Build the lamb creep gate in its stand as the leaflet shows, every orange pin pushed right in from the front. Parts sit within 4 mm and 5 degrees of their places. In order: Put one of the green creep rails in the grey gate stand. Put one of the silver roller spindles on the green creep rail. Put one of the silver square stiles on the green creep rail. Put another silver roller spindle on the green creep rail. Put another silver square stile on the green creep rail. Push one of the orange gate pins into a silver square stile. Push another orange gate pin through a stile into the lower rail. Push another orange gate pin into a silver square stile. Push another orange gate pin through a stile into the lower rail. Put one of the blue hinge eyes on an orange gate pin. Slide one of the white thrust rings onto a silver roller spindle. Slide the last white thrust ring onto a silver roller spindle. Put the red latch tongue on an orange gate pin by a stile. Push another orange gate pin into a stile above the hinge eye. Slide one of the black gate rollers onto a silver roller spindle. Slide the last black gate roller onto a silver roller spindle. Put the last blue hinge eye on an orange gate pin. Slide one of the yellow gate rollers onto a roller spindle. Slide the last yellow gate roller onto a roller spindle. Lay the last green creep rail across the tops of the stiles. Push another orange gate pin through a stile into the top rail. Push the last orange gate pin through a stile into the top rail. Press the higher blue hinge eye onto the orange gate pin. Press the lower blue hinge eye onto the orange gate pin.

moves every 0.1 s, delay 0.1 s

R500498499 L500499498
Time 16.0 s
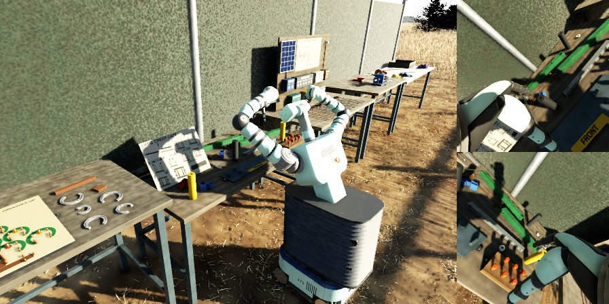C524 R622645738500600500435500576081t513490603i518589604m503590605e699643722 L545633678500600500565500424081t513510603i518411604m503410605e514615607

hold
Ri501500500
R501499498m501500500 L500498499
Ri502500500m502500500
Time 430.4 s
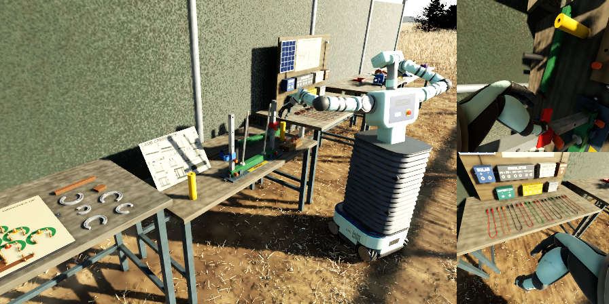C524 R806612809444578473499532595030t513510605i513569606m505536562e885602757 L598651738465588468553490416034t513483605i520437605m505437605e635606659

L524531516508509486500t500493499i500504499m500504499
L524536516509509486500t500502500i501500500m500499500
L523539516510508486500i500499500
L522542516510507487500
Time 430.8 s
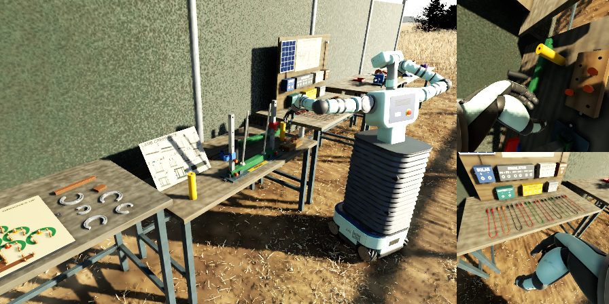C524 R806612809444578473499532595030t513510605i513569606m505536562e885602757 L609667746481597483539491408031t513482604i520438605m505438605e634613659

L522544515510507488500
L522542514511507488500
L518534511509506491500
L512524508506504494500
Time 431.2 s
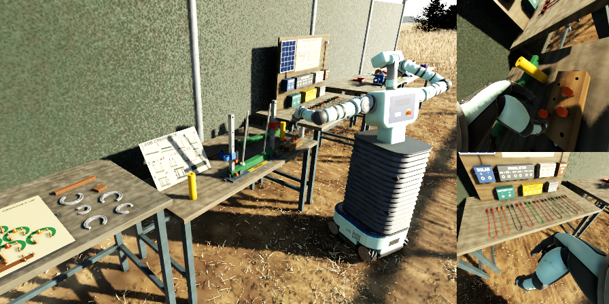C524 R806612809444578473499532595030t513510605i513569606m505536562e885602757 L619685752497600497529498404033t513483604i520438605m505438605e635630659

L507512504
L503503500502500499500
L501499499501500500500
hold
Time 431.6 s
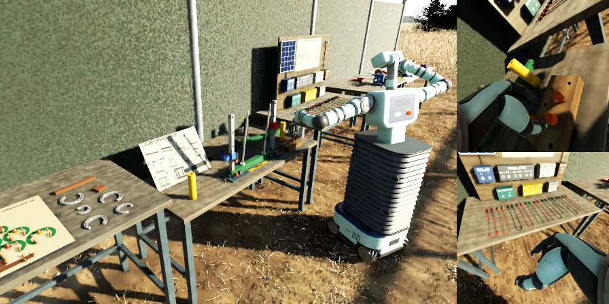C524 R806612809444578473499532595030t513510605i513569606m505536562e886602757 L621689754500600501528501404033t513483604i520438605m505438605e636634659

L500500499
L499509499
L498518499499500500500
L499520499
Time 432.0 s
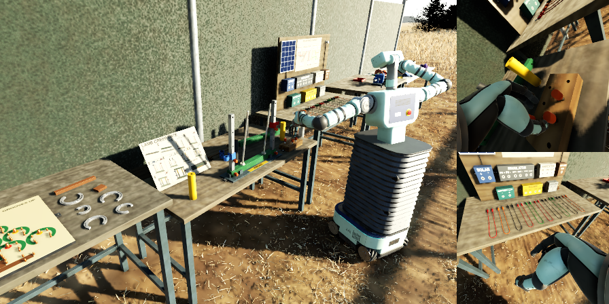C524 R806612809444578473499532595030t513510605i513569606m505536562e885602757 L620693754500600500527500404033t513483604i520438605m505438605e637637659

L500517499
L501513499
L501508499
hold
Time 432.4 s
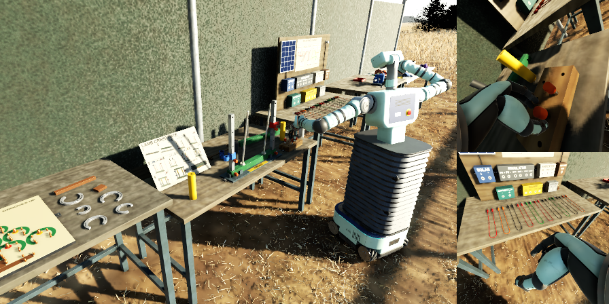C524 R806612809444578473499532595030t513510605i513569606m505536562e885602757 L620700753500600500528500404033t513483604i520438605m505438605e638641660

hold
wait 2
Lt500498500i500502500m500503500
L500499499t500495500i500505500m500505500
hold
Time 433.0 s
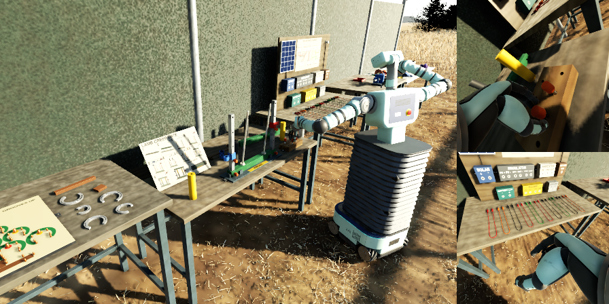C524 R806612809444578473499532595030t513510605i513569606m505536562e885602757 L620700753500600500527500404029t513481604i520440605m505440605e638642660

Lt500496500i500505500m500505500
Lt500497500i500505500m500505500
Lt500497500i500505500m500505500
Lt500496500i500505500m500505500
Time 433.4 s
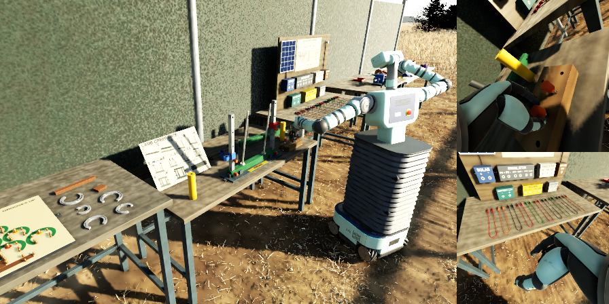C524 R806612809444578473499532595030t513510605i513569606m505536562e885602757 L620700753500600500528500404019t513477604i520446605m505446605e638642660

Li500505500m500505500
Lt500501500i500501500m500505500
Lt500498499i500501499m500501499
Lt500493498i500503499m500501499
